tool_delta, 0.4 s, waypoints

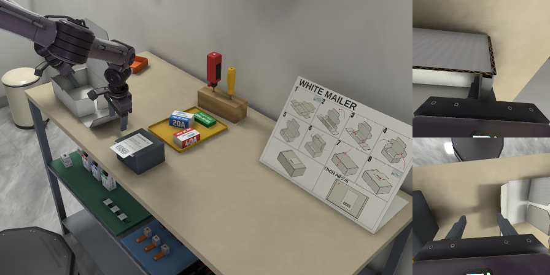R -302 826 1270, -14 97 19, -59 -24 77, 70. L -538 863 1605, 33 91 27, -61 -1 79, 9. Base. Camera 886, 1 58 82, 100 -1 0

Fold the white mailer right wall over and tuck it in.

R500467513511500500501 L503499505501498500497 B499500500
